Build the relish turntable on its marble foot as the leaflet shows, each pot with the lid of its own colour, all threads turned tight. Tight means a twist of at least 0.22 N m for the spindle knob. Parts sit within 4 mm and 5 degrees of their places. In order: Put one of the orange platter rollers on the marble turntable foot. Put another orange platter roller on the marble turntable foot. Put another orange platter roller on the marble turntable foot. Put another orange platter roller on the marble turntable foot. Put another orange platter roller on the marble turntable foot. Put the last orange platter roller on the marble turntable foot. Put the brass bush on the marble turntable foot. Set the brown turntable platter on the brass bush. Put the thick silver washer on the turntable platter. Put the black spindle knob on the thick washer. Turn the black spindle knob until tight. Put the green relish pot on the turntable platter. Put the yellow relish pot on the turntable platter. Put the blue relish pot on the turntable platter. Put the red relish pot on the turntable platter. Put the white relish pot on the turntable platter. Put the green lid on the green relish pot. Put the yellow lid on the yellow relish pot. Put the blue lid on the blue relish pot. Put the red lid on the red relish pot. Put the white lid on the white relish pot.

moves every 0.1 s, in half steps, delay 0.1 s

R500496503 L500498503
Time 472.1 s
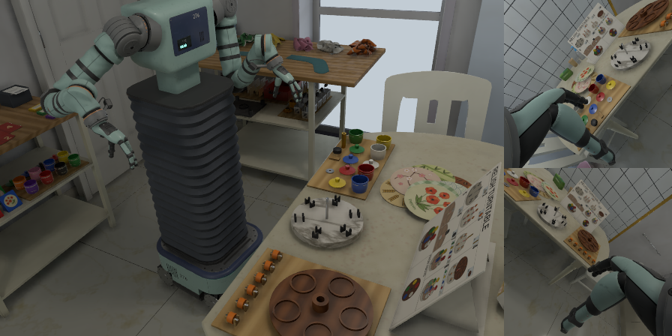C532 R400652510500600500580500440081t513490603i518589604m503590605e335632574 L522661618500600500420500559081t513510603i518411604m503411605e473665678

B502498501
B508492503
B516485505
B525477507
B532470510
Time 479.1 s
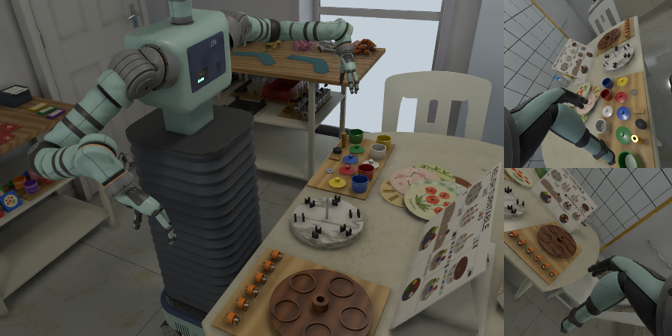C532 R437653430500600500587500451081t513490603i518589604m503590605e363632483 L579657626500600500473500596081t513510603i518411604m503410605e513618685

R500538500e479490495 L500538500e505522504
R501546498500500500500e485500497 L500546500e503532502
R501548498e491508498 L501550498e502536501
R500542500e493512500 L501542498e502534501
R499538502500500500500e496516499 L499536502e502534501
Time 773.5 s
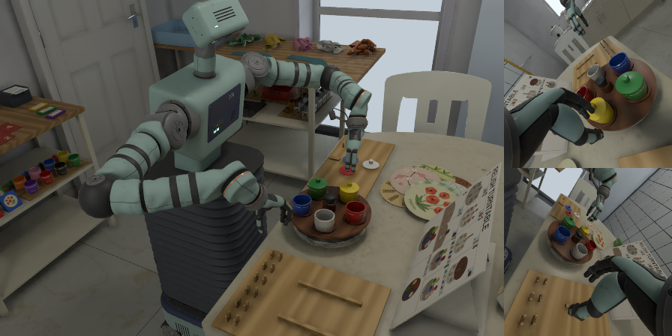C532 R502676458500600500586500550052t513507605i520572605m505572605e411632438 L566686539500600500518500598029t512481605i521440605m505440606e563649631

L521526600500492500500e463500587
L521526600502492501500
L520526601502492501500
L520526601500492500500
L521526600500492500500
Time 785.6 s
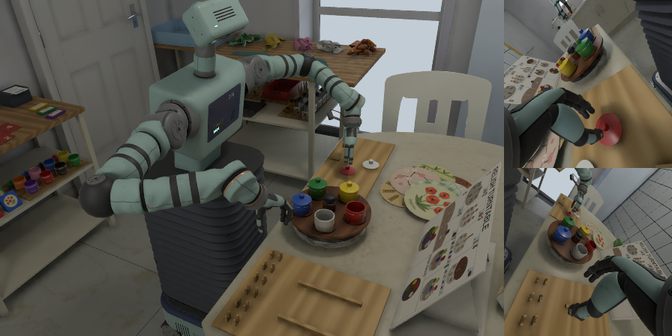C532 R502676458500600500586500550052t513507605i520572605m505572605e411632438 L574709581500600499513501599028t513481604i520440605m506440605e544648666

hold
hold
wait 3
L498496499
hold
hold
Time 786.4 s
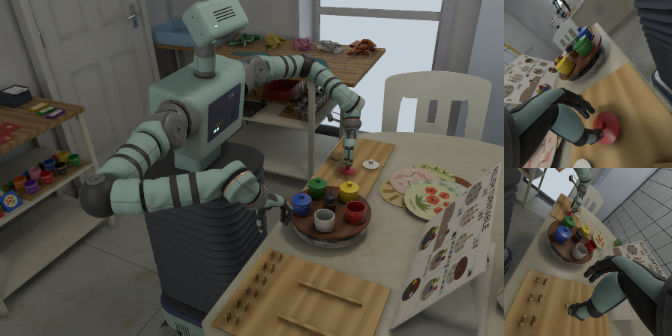C532 R502676458500600500586500550052t513507605i520572605m505572605e411632438 L573709581500600500513500599028t513481604i520440605m506440605e544648666

hold
L497508500
L497520500
L497524500
L497520500
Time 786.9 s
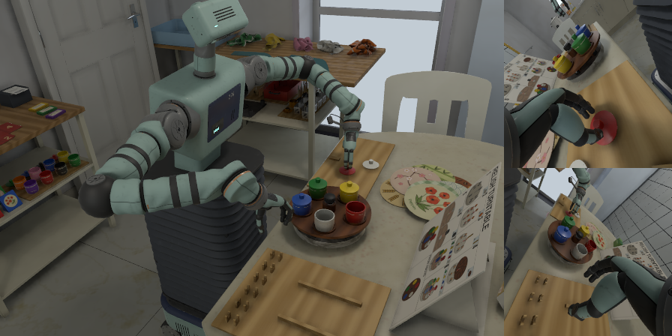C532 R502676458500600500586500550052t513507605i520572605m505572605e411632438 L573713581500600500513500599028t513481604i520440606m506440605e544650665

L499510502
L499502502
hold
L497498500
Lt500497500i500503500m500502500
Lt500495500i500506500m500505500
hold
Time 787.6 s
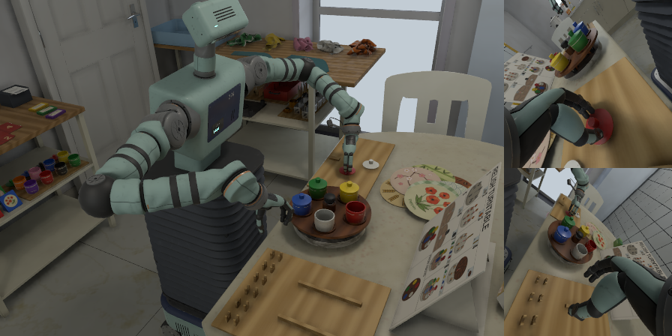C532 R502676458500600500586500550052t513507605i520572605m505572605e411632438 L573715581500600500513500599028t513481604i520440606m506440605e543652665

Lt500496500i500506500m500505500
Lt500496500i500506500m500505500
Li500506500m500505500
Lt500496500i500506500m500505500
Lt500496500i500506499m500505500
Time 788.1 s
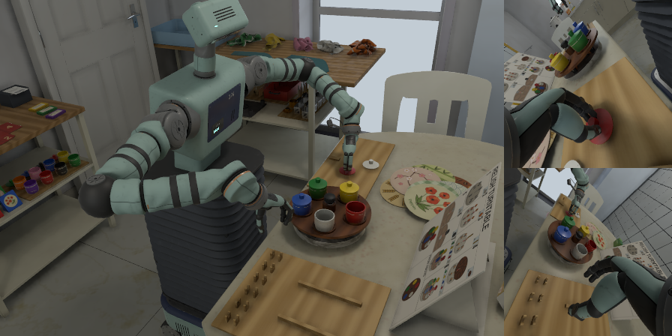C532 R502676458500600500586500550052t513507605i520572605m505572605e411632438 L573715581500600500513500599013t513474604i520450606m506448605e543652665

Lt500499500i500502499m500501500
Lt500495498i499503498m500502498
Lt501490497i499504499m499503498
Lt501488496i499505498m499504497
L499494502t501490497
L499476502t501490497i498506498m500505498
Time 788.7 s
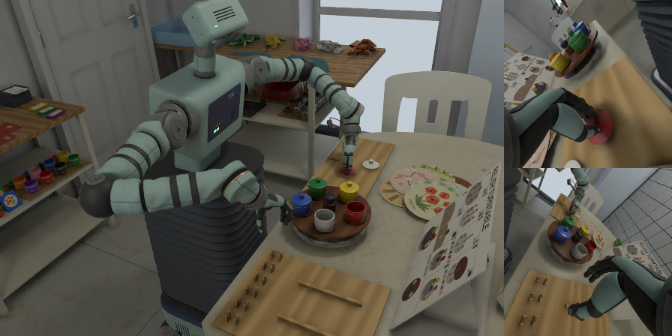C532 R502676458500600500586500550052t513507605i520572605m505572605e411632438 L573715581500600500513500599008t513472604i521453605m505450605e543652665

L498454499
L497428488
L495410474
L492414450502502501500
L489426427502504501500
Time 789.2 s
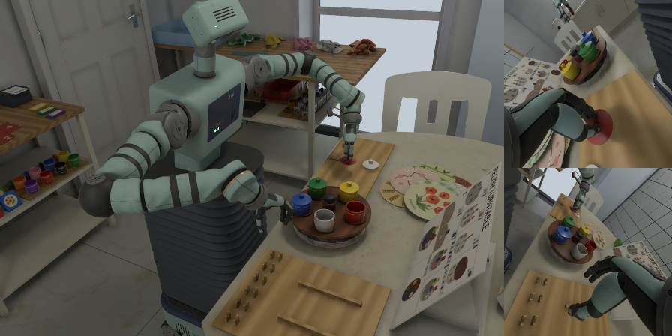C532 R502676458500600500586500550052t513507605i520572605m505572605e411632438 L573701578501600500513500599008t513472604i520453605m505450605e546644665

L488442412499504502500
L488458402497504500500
L486470398498504499500
L484476397500504500500
L483478395500504500500
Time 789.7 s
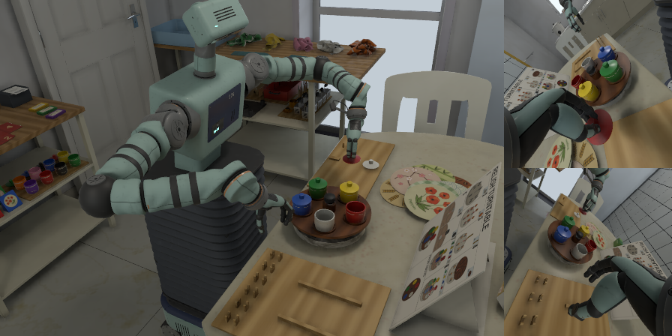C532 R502676458500600500586500550052t513507605i520572605m505572605e411632438 L570687554500600500516500599008t513472604i520453605m505450605e558647647

L483480395498504499500
L484482397498504499500
L485484395498504499500
L487486396498504499500
L486490398497504500500
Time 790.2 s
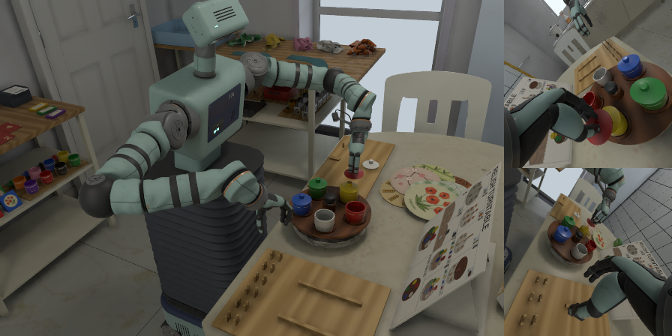C532 R502676458500600500586500550052t513507605i520572605m505572605e411632438 L566683524500600501520499598008t513472604i520453605m505450605e566648618

L486504405497504500500
L487518416498504499500
L492530447
L496536475497502498500
L499524494
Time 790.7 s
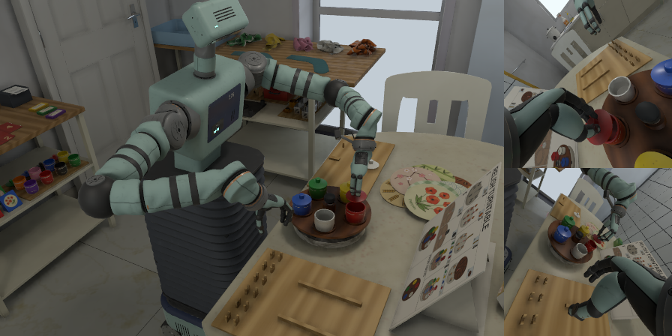C532 R502676457500600500586500550052t513507605i520572605m505572605e411632438 L562686500499600501524499597008t513472604i520453605m505450605e563650594

hold
hold
hold
hold
hold
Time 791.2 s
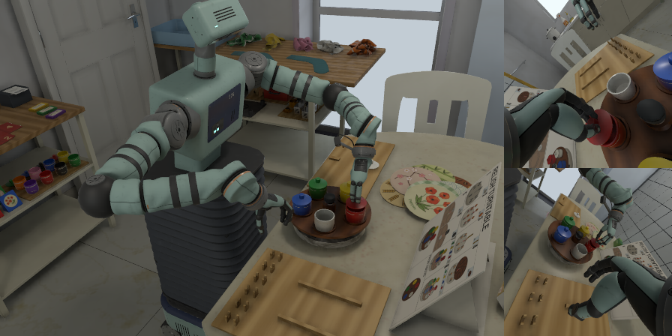C532 R502676458500600500586500550052t513507605i520572605m505572605e410632438 L562689499500600500525500597008t513472604i520453605m505450605e562652593

hold
L501496506
hold
hold
hold
L498500503
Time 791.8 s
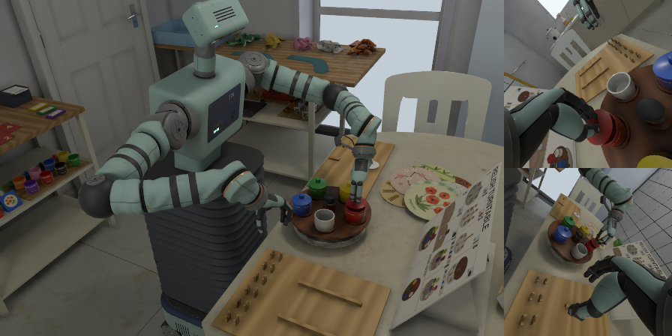C532 R502676458500600500586500550052t513507605i520572605m505572605e411632438 L563689499500600500525500597008t513472604i520453605m505450605e562652593

L495504504
L496508505
L499510504
L499508502
L499504502
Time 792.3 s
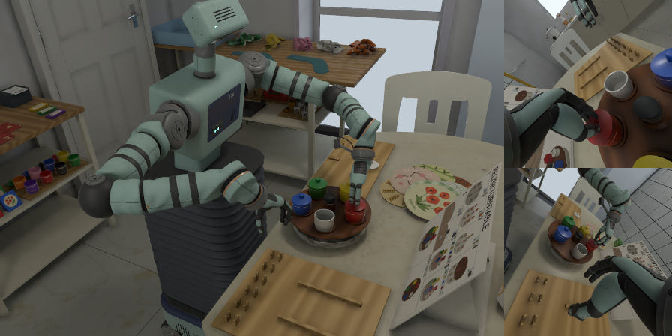C532 R502676458500600500586500550052t513507605i520572605m505572605e411632438 L562692499500600500525500597008t513472604i520453605m505450605e562653594

L499502502
L499500502
L499500502
L499500502
hold
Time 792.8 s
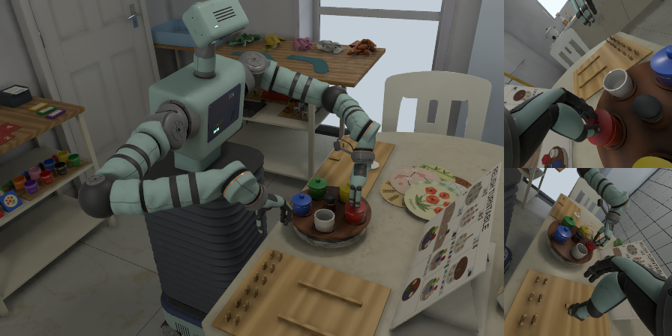C532 R502676458500600500586500550052t513507605i520572605m505572605e411632438 L562693499500600500525500597008t513472604i520453605m505450605e561654593

hold
Lt500492498i499504499m500504499
L498498503500498500500t500497500i500501500m500501500
L498498503500496500500t500501500i500499500m500499500
L500496503500496500500t500501500i500499500m500499500
L500486503t500502500i500498500m500498500
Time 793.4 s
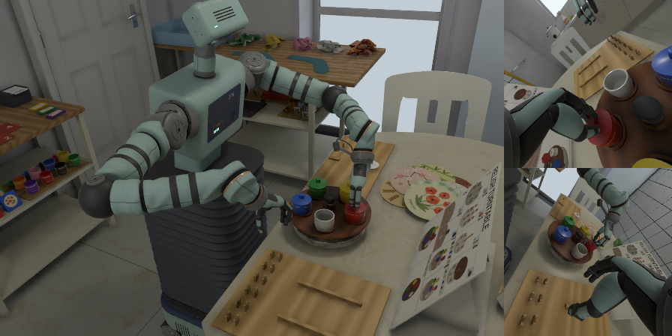C532 R502676458500600500586500550052t513507605i520572605m505572605e411632438 L562693499500600500523500597011t512474605i520452606m505449605e561654593

L499472504t500502500i500497500m500497500
L500458507t501505500i500493500m500494500
L504454518t501506500i500490500m500493500
L515470543500498500500
L527490572499494502500
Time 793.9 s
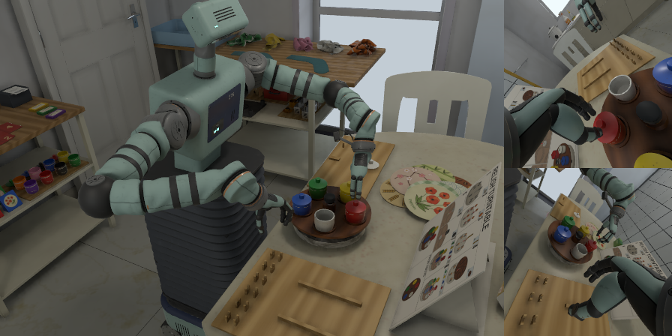C532 R502676457500600500586500550052t513507605i520572605m505572605e411632438 L563685502500600500522500598024t513480605i520444606m505442605e563650595

L532508591499492502500t500501500
L535518600500494500500
L537522602502494501500
L537522602502492501500
L537522602500492500500
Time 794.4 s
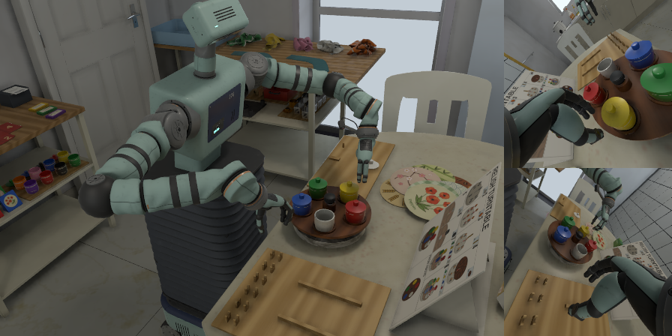C532 R502676458500600500586500550052t513507605i520572605m505572605e410632438 L573689527500600500515500599028t513481605i520441606m505441605e565651618

L537522602500494500500
L536524603502494501500
L535524600502492501500
L535522600500492500500
L535520600500494500500
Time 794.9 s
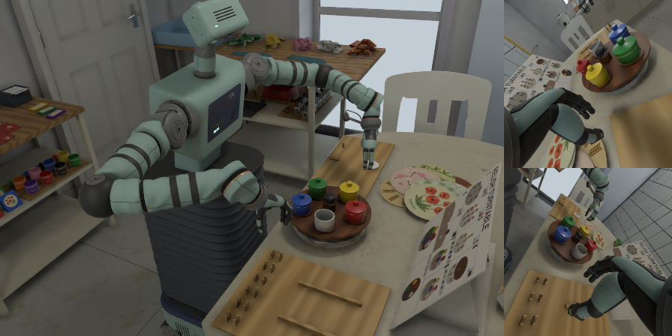C532 R502676458500600500586500550052t513507605i520572605m505572605e410632438 L583696555500600499508501600028t513481605i520441606m505441605e559651642

L537522602503494500500
L536524599503492500500
L534528595500492500500
L532532588500494500500
L523536564500494500500
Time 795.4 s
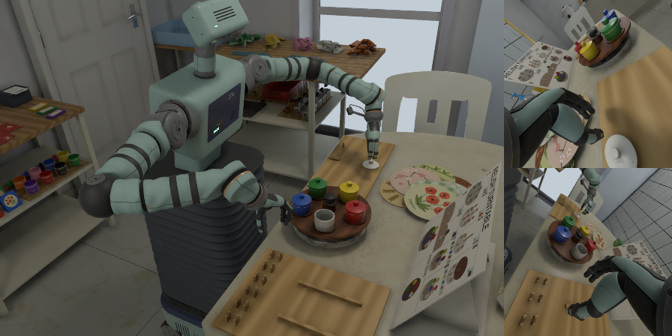C532 R502676458500600500586500550052t513507605i520572605m505572605e411632438 L594703582500600499501501600028t513481605i520441606m505441605e550649658

L511534536
L502520514503498500500
hold
hold
hold
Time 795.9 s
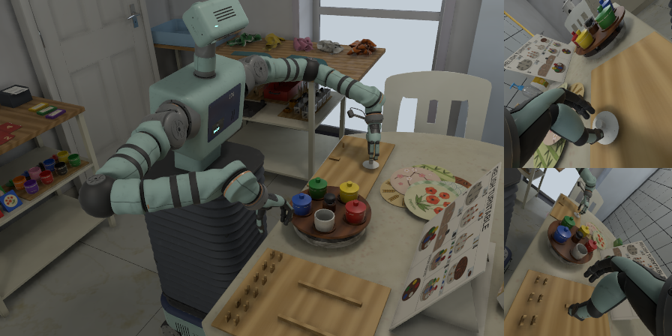C532 R502676458500600500586500550052t513507605i520572605m505572605e411632438 L596710589500600500499500600028t513481605i520441606m505441605e547651661

hold
hold
hold
L498496499
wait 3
L497508500
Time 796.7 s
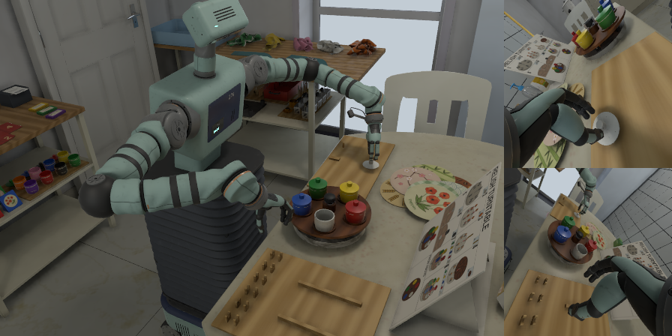C532 R502676458500600500586500550052t513507605i520572605m505572605e411632438 L596709588500600500499500600028t513481605i520441606m505441605e547651661

L497520500
L498524499498500499500
L498520499
L499510502
hold
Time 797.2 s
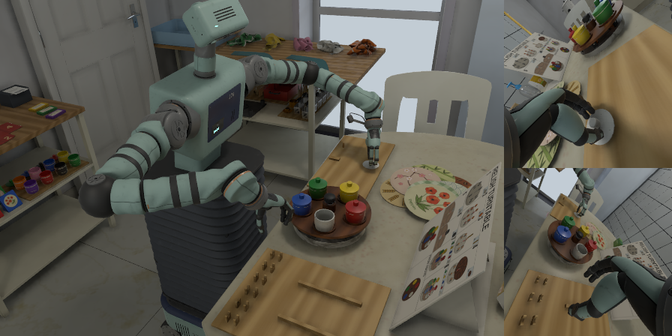C532 R502676458500600500586500550052t513507605i520572605m505572605e411632438 L596715588500600500499500600028t513481605i520441606m505441605e547654660

hold
Lt500496500i500505500m500503500
Lt500494500i500507500m500505500
Lt500494500i500507500m500505500
Lt500495500i500507500m500505500
Lt500495500i500507500m500505500
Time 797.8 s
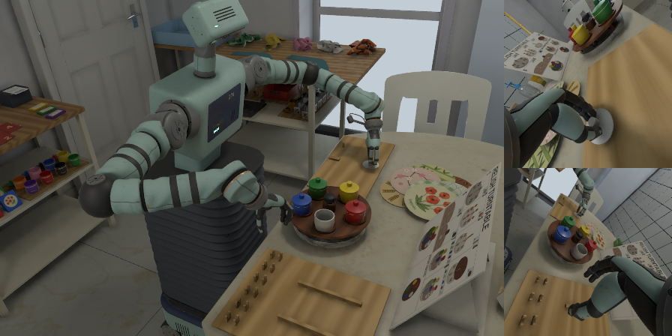C532 R502676458500600500586500550052t513507605i520572605m505572605e411632438 L596715588500600500499500600016t513476605i520448606m505445605e547655660

Lt500495500i500507499m500505500
Lt500500499i500503499m500505500
Lm500505500
Lt500494498i499504499m500501499
Lt501488497i499505498m500501498
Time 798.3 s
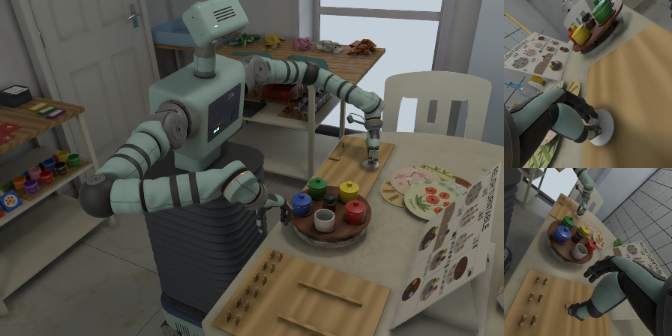C532 R502676458500600500586500550052t513507605i520572605m505572605e411632438 L596715588500600500499500600011t513475604i521453606m505452606e547654660

L497494500
L497478500t501490498m500503499
L498458499i498506498m500504498
L493432492500502500500
L489414482500504500500
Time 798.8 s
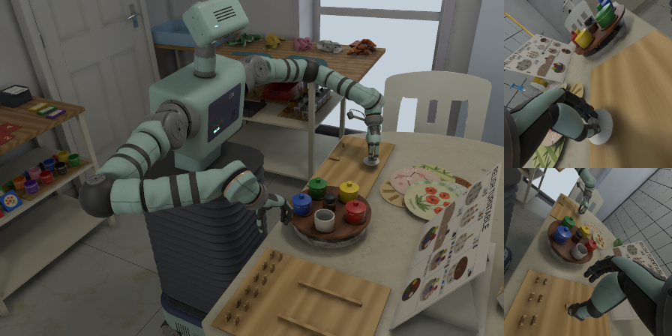C532 R502676458500600500586500550052t513507605i520572605m505572605e411632438 L596709588500600500499500600009t512472605i521453605m506450605e547652661

L476416462500506500500t502490497m499505498
L464428441500508500500t502488496i499507498
L456446428500510500500
L450460419499510502500m500505498
L448470415499510502500
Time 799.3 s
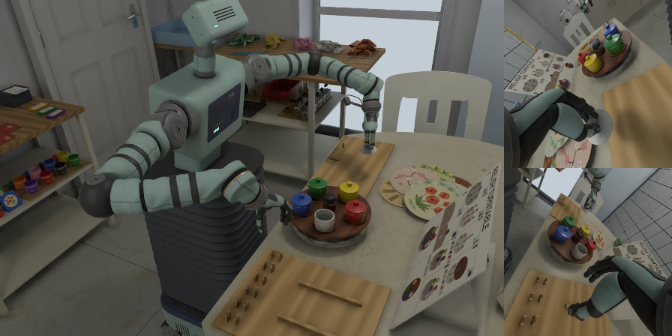C532 R502676458500600500586500550052t513507605i520572605m505572605e411632438 L589691576500600500505500600008t513472604i521453606m505450605e551644659

L448478415500510500500
L447482414500510500500
L446484411497510500500
L448486412497510500500
L447486414498508499500
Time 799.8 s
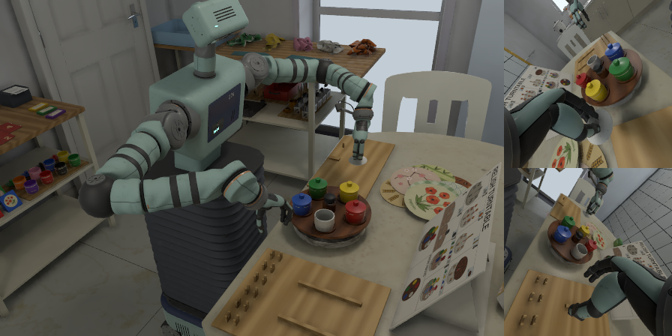C532 R502676458500600500586500550052t513507605i520572605m505572605e411632438 L573686549500600500516500599007t513472604i521454606m505450605e559647643

L447486414500508500500
L447486414500510500500
L447486414497510500500
L447486414497510500500
L447486416498510499500
